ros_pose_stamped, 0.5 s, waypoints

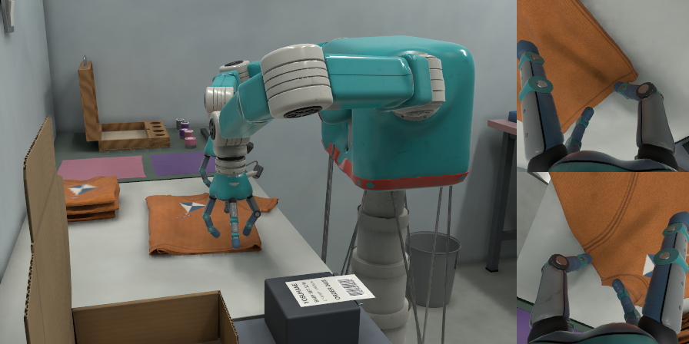R 394 -113 42, 0 1 -100, 100 4 0, 45, tips 0 -29 123, 96 0 109, 0 29 123, -95 0 110. L 388 212 42, 0 0 -100, -100 -3 0, 45, tips 0 29 123, 96 0 109, 0 -29 123, -96 0 108. Base. Camera 442 1283 484, -10 -95 -28, -99 10 0
right_pose: {position: {x: 0.3937, y: -0.1130, z: 0.0421}, orientation: {x: -0.692, y: -0.722, z: -0.003, w: 0.005}}
right_gripper: {position: 0.0451}
right_thumb: {thumb_x: 0.0000, thumb_y: -0.0295, thumb_z: 0.1228}
right_index: {index_x: 0.0962, index_y: 0.0000, index_z: 0.1086}
right_middle: {middle_x: 0.0000, middle_y: 0.0291, middle_z: 0.1230}
right_ring: {ring_x: -0.0950, ring_y: 0.0000, ring_z: 0.1097}
left_pose: {position: {x: 0.3879, y: 0.2119, z: 0.0418}, orientation: {x: -0.719, y: 0.695, z: 0.000, w: 0.001}}
left_gripper: {position: 0.0448}
left_thumb: {thumb_x: 0.0000, thumb_y: 0.0292, thumb_z: 0.1231}
left_index: {index_x: 0.0955, index_y: 0.0000, index_z: 0.1092}
left_middle: {middle_x: 0.0000, middle_y: -0.0291, middle_z: 0.1232}
left_ring: {ring_x: -0.0962, ring_y: 0.0000, ring_z: 0.1082}
base: {forward: 0.0000, left: 0.0000, turn_left: 0.000}

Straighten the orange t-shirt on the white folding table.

right_pose: {position: {x: 0.3930, y: -0.1123, z: 0.0147}, orientation: {x: -0.692, y: -0.722, z: -0.003, w: 0.006}}
right_gripper: {position: 0.0448}
right_index: {index_x: 0.0964, index_y: 0.0000, index_z: 0.1086}
right_middle: {middle_x: 0.0000, middle_y: 0.0292, middle_z: 0.1230}
right_ring: {ring_x: -0.0961, ring_y: 0.0000, ring_z: 0.1089}
left_pose: {position: {x: 0.3897, y: 0.2120, z: 0.0145}, orientation: {x: -0.719, y: 0.695, z: 0.000, w: 0.001}}
left_thumb: {thumb_x: 0.0000, thumb_y: 0.0293, thumb_z: 0.1231}
left_index: {index_x: 0.0963, index_y: 0.0000, index_z: 0.1087}
left_middle: {middle_x: 0.0000, middle_y: -0.0288, middle_z: 0.1231}
left_ring: {ring_x: -0.0956, ring_y: 0.0000, ring_z: 0.1078}
